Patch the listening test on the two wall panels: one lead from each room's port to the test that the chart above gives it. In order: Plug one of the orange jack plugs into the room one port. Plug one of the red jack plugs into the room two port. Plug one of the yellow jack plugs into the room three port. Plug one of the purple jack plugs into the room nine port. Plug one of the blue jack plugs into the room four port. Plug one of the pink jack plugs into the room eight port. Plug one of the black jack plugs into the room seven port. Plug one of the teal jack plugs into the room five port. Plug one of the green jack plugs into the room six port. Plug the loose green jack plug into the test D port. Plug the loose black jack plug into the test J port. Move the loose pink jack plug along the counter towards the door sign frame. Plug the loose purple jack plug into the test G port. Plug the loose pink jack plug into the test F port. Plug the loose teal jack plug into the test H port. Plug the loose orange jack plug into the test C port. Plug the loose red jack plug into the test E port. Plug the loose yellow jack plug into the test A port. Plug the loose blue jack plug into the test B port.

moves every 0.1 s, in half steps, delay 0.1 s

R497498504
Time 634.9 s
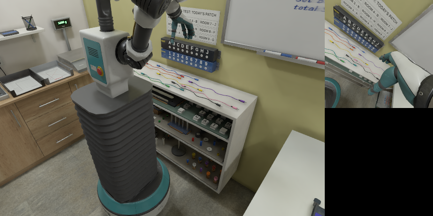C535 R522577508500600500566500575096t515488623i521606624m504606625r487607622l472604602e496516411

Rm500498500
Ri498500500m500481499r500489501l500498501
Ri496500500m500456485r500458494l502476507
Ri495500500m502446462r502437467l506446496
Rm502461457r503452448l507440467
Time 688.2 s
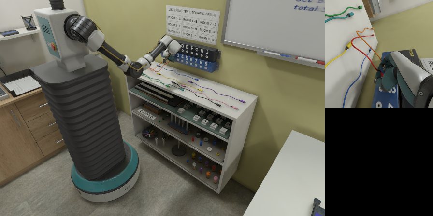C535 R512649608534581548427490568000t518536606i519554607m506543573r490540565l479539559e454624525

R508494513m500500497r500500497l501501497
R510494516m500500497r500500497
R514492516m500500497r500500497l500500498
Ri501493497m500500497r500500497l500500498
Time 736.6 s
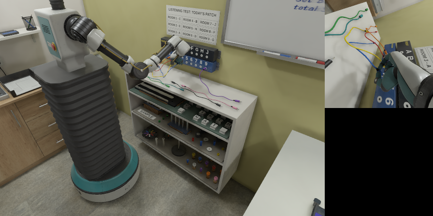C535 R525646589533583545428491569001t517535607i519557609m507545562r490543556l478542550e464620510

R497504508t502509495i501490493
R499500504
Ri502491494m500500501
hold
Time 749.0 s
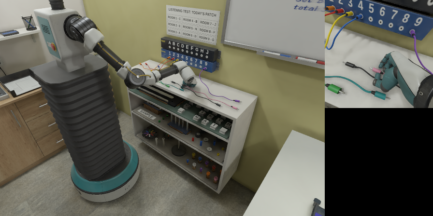C535 R535673553471590532566495575008t519531605i518564608m506543574r490540566l479539560e462620486

Rt499504501i501495500
hold
Ri500495500
Ri500495500
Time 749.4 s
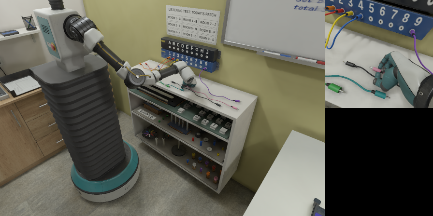C535 R535673552471590532566495575003t519533605i519559608m506543574r490540566l479539560e462620486

Rt498502501i500495500
Rt498500500i500497499
Rt499505498i501494496m500501498r500500498l500500498
Rt500509496i502491494m500500497r500500497
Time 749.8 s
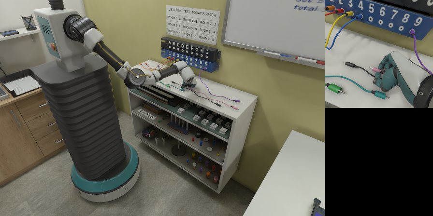C535 R535673553471590532566495575001t519533606i518556608m506543574r490540566l479539560e462620486

Rt500509497i502491495m500500497r500500497l501500497
Rm500500497r500500497
Rm500500497r500500497l501501498
Ri501491495m500500497r500500497l501501498
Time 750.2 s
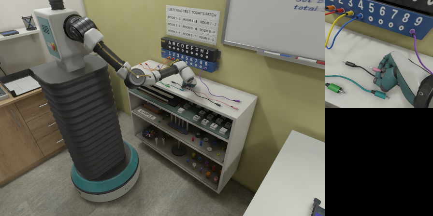C535 R535673553471590532566495575000t519535605i519556608m506543570r490540562l479539556e462620486

R496504501t499509497m500500497r500500497l500500498
R494494501500502500500t500514494i503486492m500500497l500500498
R492478503498506502500t501518490i504482488m500500497r500501498l500500498
R489468507494512503500t501519489m500501498r500501498l500501498
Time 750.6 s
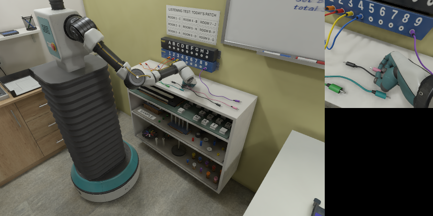C535 R535672553471590532567496574000t518535606i519556608m506543566r490540559l479540553e462620485

R483470510487522504500t501515491i503484490m500501498l500501498
R477472517487534504500t501511495i503488494m500501498r500501498l500501498
R478464527490542501500t501510495i502489494m500501498
R488456531492546497500t501512494i503488493r499501499l500501499
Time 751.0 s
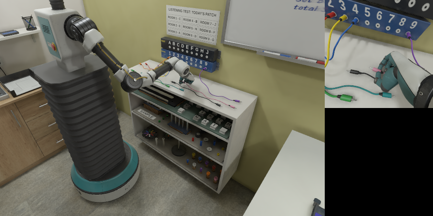C535 R532667555474592530580503560000t518535606i518555608m506545563r490541556l478541551e458623482

R502452531497548495500t501514492i503486491r499502499
R516448528499548494500t502516491i504484490
R523446525501548494500t502518489i504483488m500500501r500501500
R528448520501548494500t502520488i504481487
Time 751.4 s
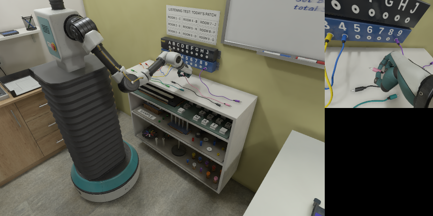C535 R533657562489593534596501528000t518535606i519555608m506545562r490543555l478542550e452629489

R530450514501550492500i504481486
R531456510503548492500
R531464506503548494500
R532474500501548496500t502518489i503483488
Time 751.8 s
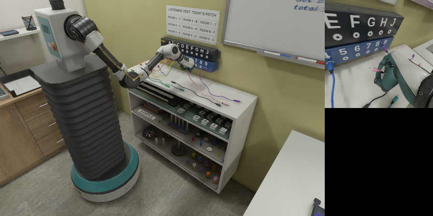C535 R541647565506593537600496493000t518535606i519555608m506545563r490543556l478542550e451631503

R531480496501548494500i504482487
R527490494501546494500t503520488i504481486
R523496493501546494500
R519500495501542494500t502516491i504485490m500500499
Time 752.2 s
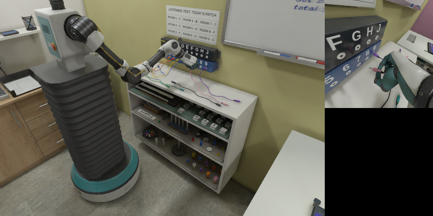C535 R549645564522592533591493458000t518535606i519555608m506545563r490543556l478542550e451629515

R515504496499534494500t501511494i502488493r500501499
R512506498499526494500t501509495i502490494r500500499
R510506501499520496500
R508504503501512496500
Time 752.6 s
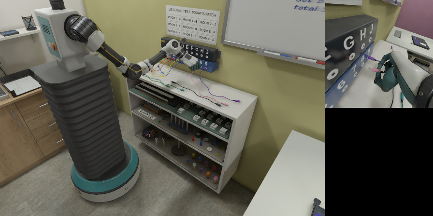C535 R553646563533591526578490438000t517535606i519555608m506545562r490543555l478542550e452626523

R505502505500506498500i502491494r500500501
R501502504
hold
hold
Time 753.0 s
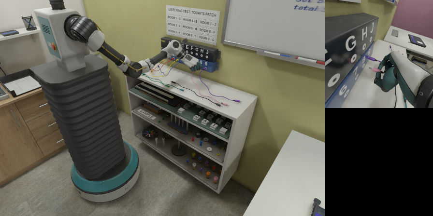C535 R554648564535590524575489435000t517535606i519555608m506545562r490543556l478542550e452625526

hold
R501498504498502502500
R505500509497506504500
R507500511497506504500
R505498509497504504500
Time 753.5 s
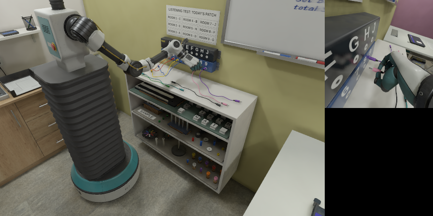C535 R555648565534591523574489433000t517535606i519555608m506545562r490543556l478542550e453623528

R505496509498502502500
R505496509
R505496507
R503494506
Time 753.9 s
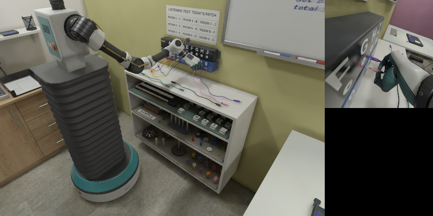C535 R557649567533592521572489432001t517535606i519555608m506545562r490543556l478542550e455620531

R501496506
R499496504
hold
hold
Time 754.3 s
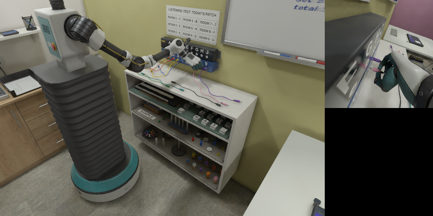C535 R558648567533592521572489432000t518535606i519555608m506545562r490543556l478542550e456619533

hold
R498496502500498500500t502512494i502489494m500500501
R498496502500496500500t502513493i503488493
Rt502516491i502485490
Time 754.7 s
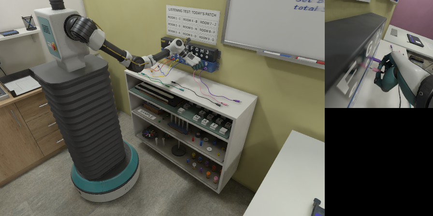C535 R558648567533592521573489432000t518535606i520556608m506545562r490543556l478542550e456619533

Rt503518489i504483488
Rt503520488i504481487
R498496502t504522486i505479485
Rt504524483i506478482
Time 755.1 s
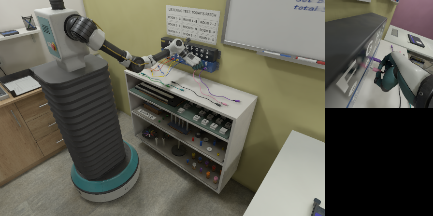C535 R558648568533592521574490433000t518535606i519555608m506545563r490543556l478542550e456619532

R499494504
R501494506
R503494508
R505494511
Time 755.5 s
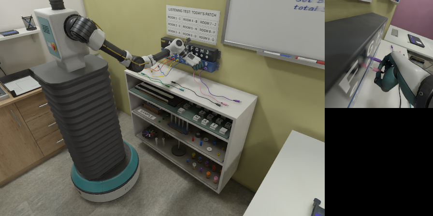C535 R558648568532592521574489433000t518536606i519556608m506545563r490543556l478542550e456619533

R506494513
R506494513
R504494515
R506492517
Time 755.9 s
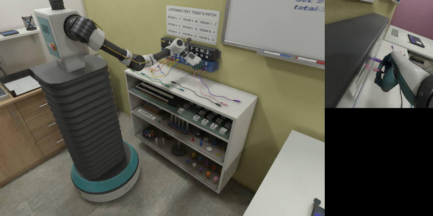C535 R559649569532592521573489433000t517536606i518556608m506545563r490543556l478542550e457617534

R507492519
R509494521
R509494521
R509494521
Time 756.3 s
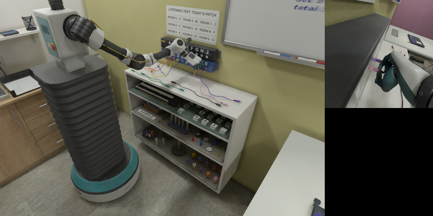C535 R560648570533592521573489433000t516536606i518556609m506545563r490543556l478542550e457616535

hold
Rt505523485i506477482
hold
R504496515
R499496508
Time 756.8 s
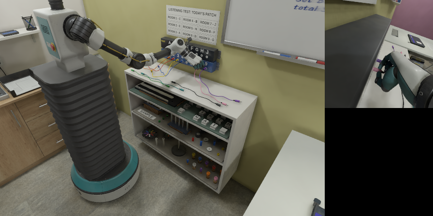C535 R560648570533592521573489433000t516536606i518556609m506545563r490543556l478542550e458615536

R492496501t503518489i504481487
R492496501t501506497i501493497
Rt499499500i500501500
Rt500497500i500503500
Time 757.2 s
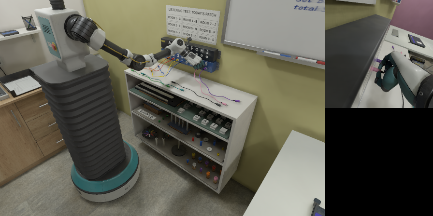C535 R560648570533592521573489433000t516536606i518557609m506545563r490543556l478542550e457617535

R494498503t500495500i500504499
Rt500494501i499505499m500499505r500498503l500498503
Rt501498501m500500506r500499503l500499503
Rt501500500i500503499m500500506r500498506l501498506
